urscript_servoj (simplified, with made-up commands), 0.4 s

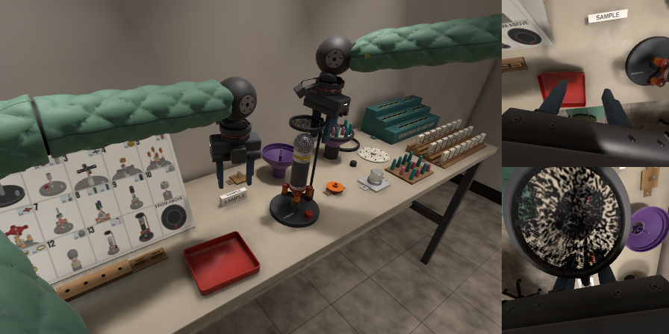R joints 134 36 -122 106 -58 78 127, 726 -144 238, 0 1 -100, 95 32 1, 30. L joints 114 41 -101 115 108 -87 67, 671 111 172, 0 0 -100, -8 -100 0, 59. Torso joints 463. Camera 104 273 587, 80 -28 -54, -31 -95 4
right: servoj([2.3304, 0.6356, -2.1377, 1.8470, -1.0164, 1.3612, 2.2253])
right: rq_move(185)
left: servoj([1.9853, 0.7214, -1.7625, 2.0046, 1.8773, -1.5196, 1.1661])
left: rq_move(119)
set_torso([0.463])

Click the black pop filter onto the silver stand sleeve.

right: servoj([2.3454, 0.6337, -2.1227, 1.8285, -0.9974, 1.3903, 2.2158])
